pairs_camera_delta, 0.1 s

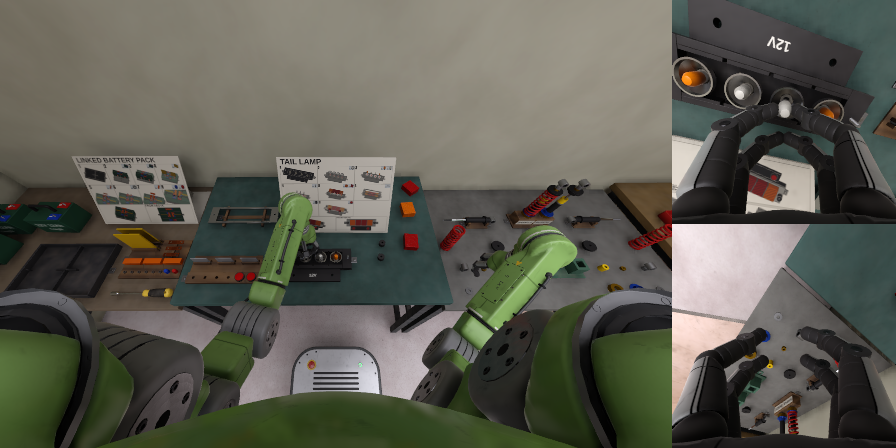R 474 163 716, 11 45 89, -63 -66 41, 37, tips 18 -27 147, 18 27 147, -18 27 147, -18 -27 147. L -114 93 845, -1 54 84, -96 22 -15, 11, tips 18 14 146, 18 -13 146, -18 -6 144, -18 6 144. Base. Head 0 57. Camera 816, 0 -54 -84

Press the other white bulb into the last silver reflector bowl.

R: position x=+0 y=+0 z=+0 grip=-1 index index_x=+0 index_y=+0 index_z=+0 middle middle_x=+0 middle_y=+0 middle_z=+0 ring ring_x=+0 ring_y=+0 ring_z=+0 | L: position x=-1 y=+0 z=+0 grip=-11 thumb thumb_x=+0 thumb_y=-9 thumb_z=-3 index index_x=+0 index_y=+12 index_z=-5 middle middle_x=+0 middle_y=+6 middle_z=-3 ring ring_x=+0 ring_y=-6 ring_z=-3 | base forward=+0 left=+0 turn_left=+0.0 | head pan=+0.1 tilt=-0.1
